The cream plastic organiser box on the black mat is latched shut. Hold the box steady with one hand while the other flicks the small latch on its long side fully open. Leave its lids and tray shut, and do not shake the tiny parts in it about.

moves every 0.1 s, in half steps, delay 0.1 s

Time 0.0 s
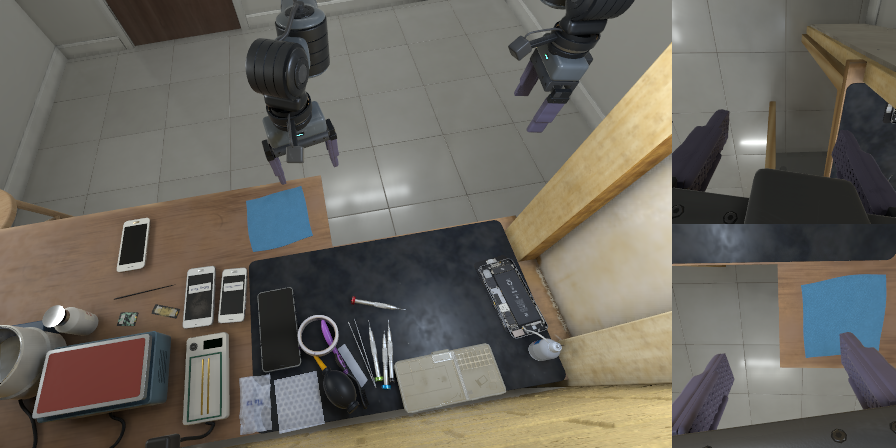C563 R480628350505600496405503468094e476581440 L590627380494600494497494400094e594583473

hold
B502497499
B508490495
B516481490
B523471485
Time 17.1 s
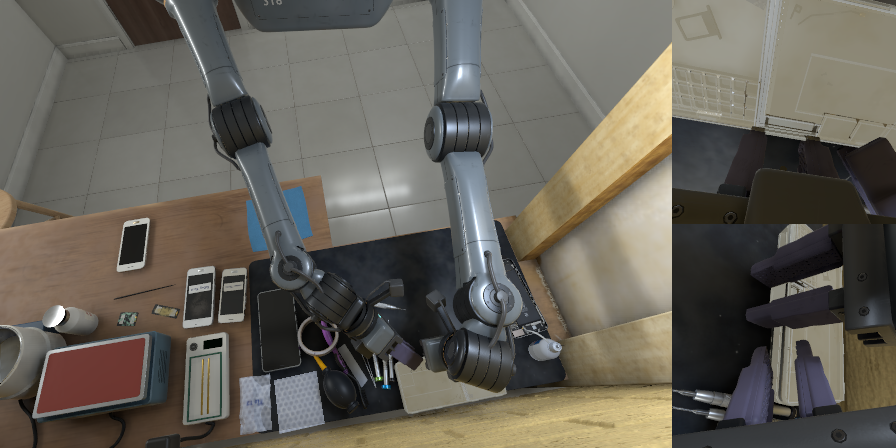C563 R528672268568562461531427439023e451613365 L540676276496598520402500482031e546610353

L495490513485500499500
L497490509485500499500
L498490506486500497500
L498490506488500498500
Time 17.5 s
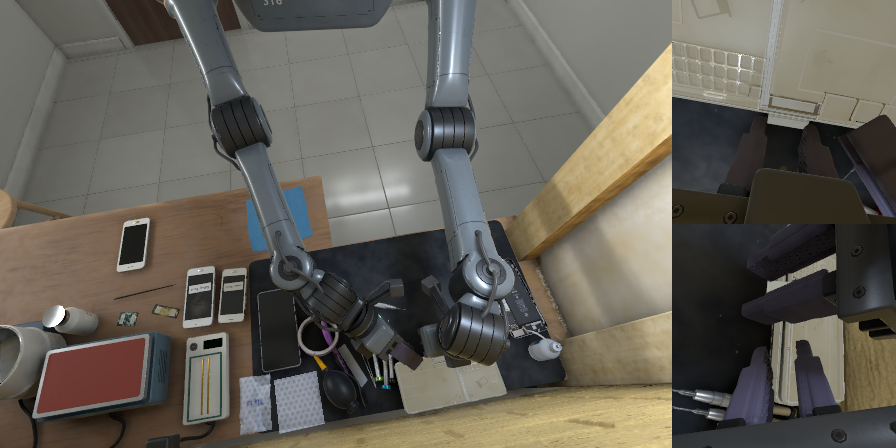C563 R528672268568562461531427439023e451613365 L540674277498600510402500482031e545620362

L499490504490500499500
L499492502492500499500
L497496501
L497498501498500499500
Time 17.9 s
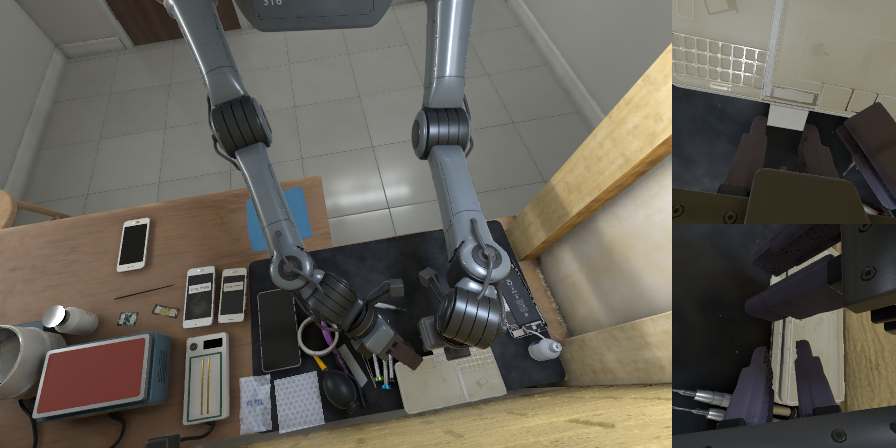C563 R528672268568562461531427439023e451613365 L540672278500600501402500482031e544625366

L497498501498500499500
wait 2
R494526511505500504508 L499500502500500500510
L499500502500500500509
hold
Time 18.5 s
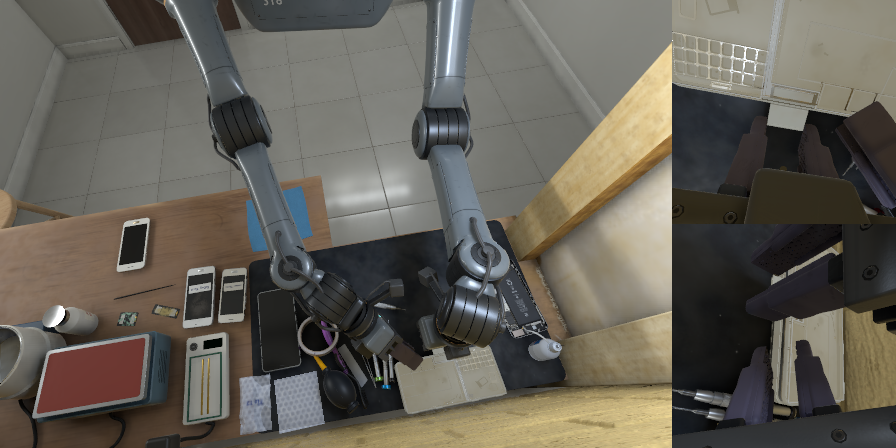C563 R528672268568562461532427440023e451613365 L540671278500600500402500482030e544625367

hold
hold
hold
R497518508 L499500504498500499520
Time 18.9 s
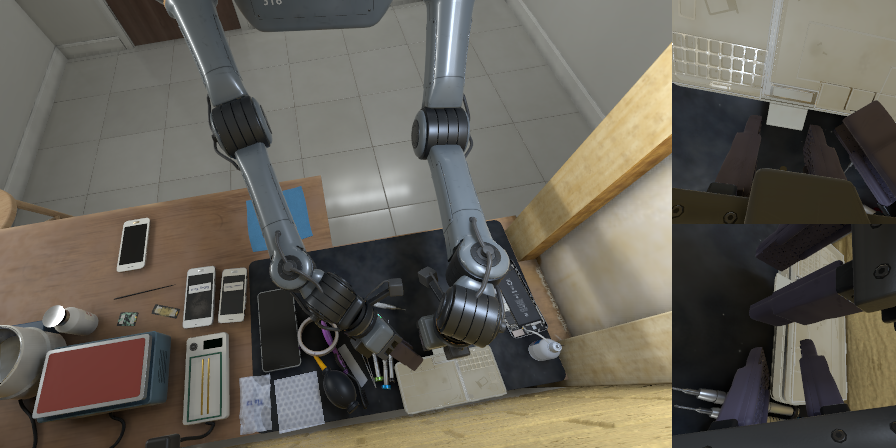C563 R528672269568562461532427439030e451613365 L540671278500600500402500482039e544625367

R498510506 L498498506
R499504504 L497496514494500500500
R499496504504500501500 L497490520490500499500
R494486506502500501519 L495486532484500497500
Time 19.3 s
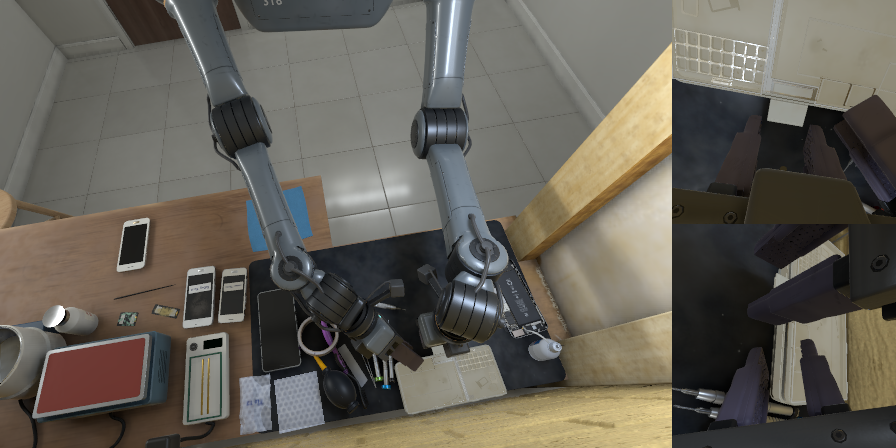C563 R528672269567563461532428439030e451613365 L540671278501600498402500482039e544627369

R485474507 L496476541478500497500
R471464516 L500468551474500495500
R460452524 L506460555468500493500
R450442527e472542533 L509456554467500493500
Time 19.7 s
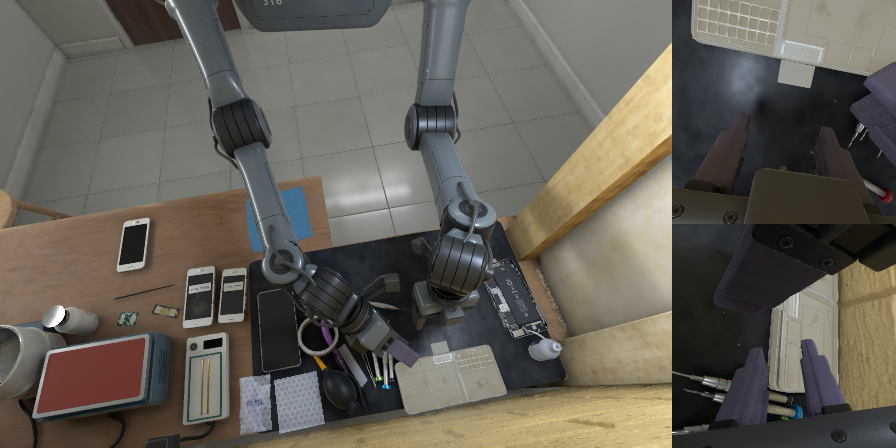C563 R525668270567564462533429438031e448619369 L539666286503599484402500482059e543637383

R448432529e464530519 L510456552467500493500
R454436524e471518511 L509462541468500493500
R466450518 L505472527472500495500
R482468511 L505484516482500498500
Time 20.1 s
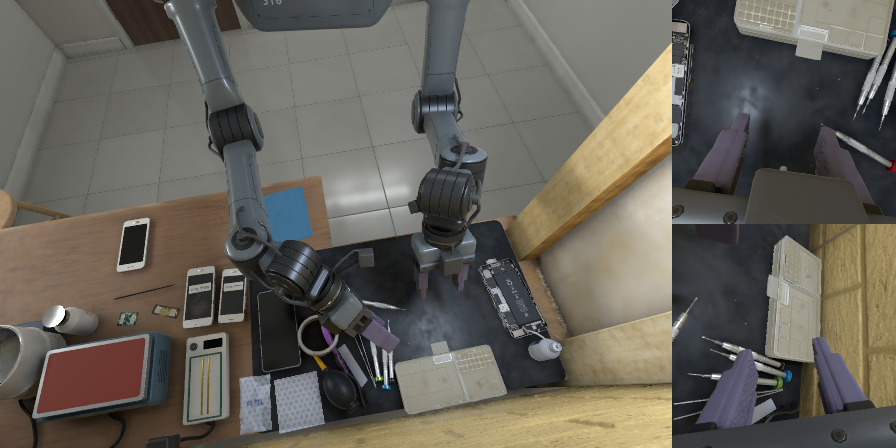C563 R513653277567564462533429438050e442626375 L541655299508590457402500481059e551644401

R494486504 L504494506
R498496499 L500498500498500499500
hold
L500502500
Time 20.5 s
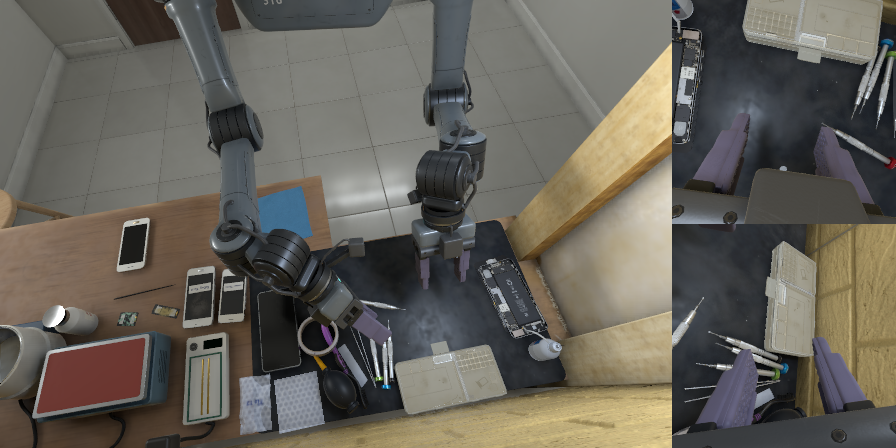C563 R511648278567564462533429438050e442626375 L542653301509586449402500481059e557645406

hold
hold
hold
R502500501
hold
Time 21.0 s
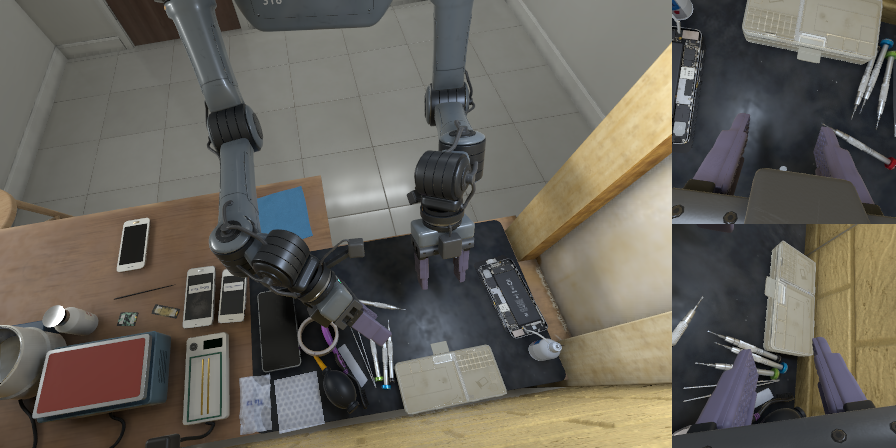C563 R511648278567564462533429438050e442626375 L542653301510586449402500481059e558645406

R502500501
hold
hold
hold
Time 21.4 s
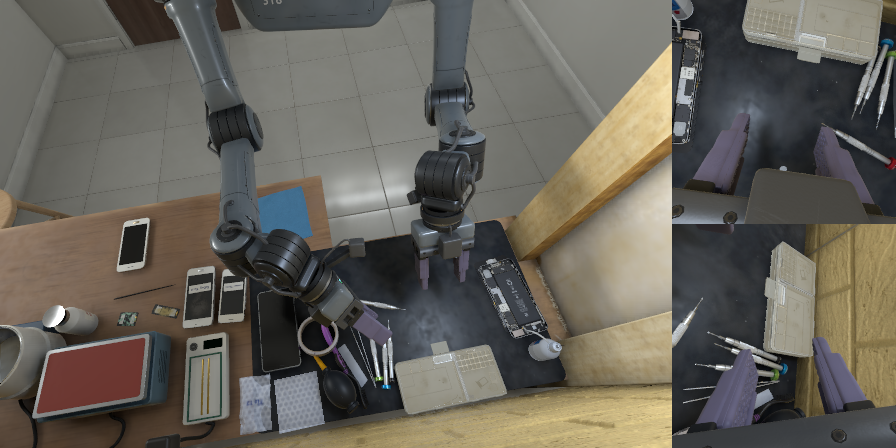C563 R511648278567564462533429438050e442626375 L542653301510586449402500481059e558645406

hold
hold
hold
hold
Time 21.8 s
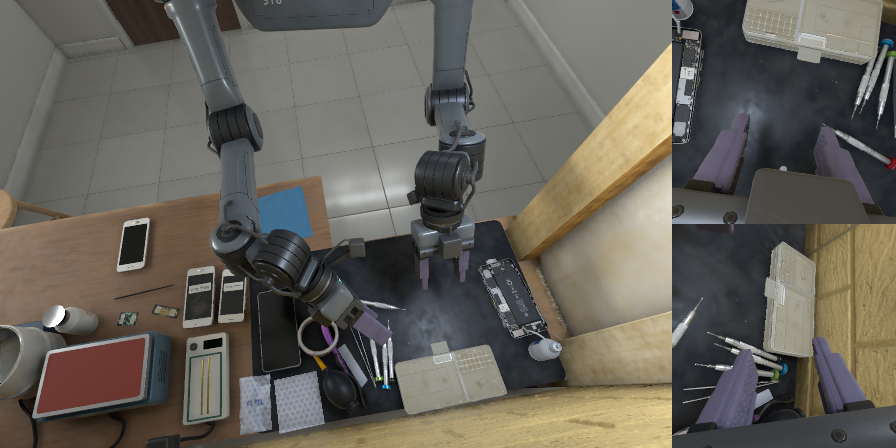C563 R511648278567564462533429438050e442626375 L542653301510586449402500481059e558645406

hold
hold
hold
hold
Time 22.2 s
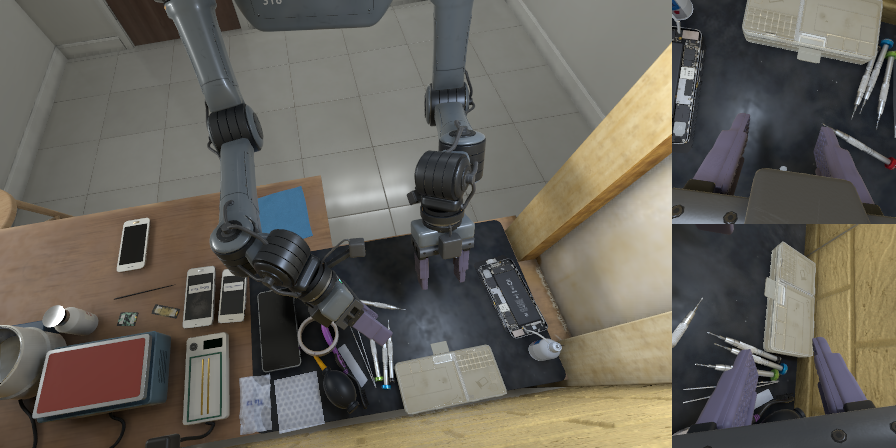C563 R511648278567564462533429438050e442626375 L542653301510586449402500481059e558645406

done
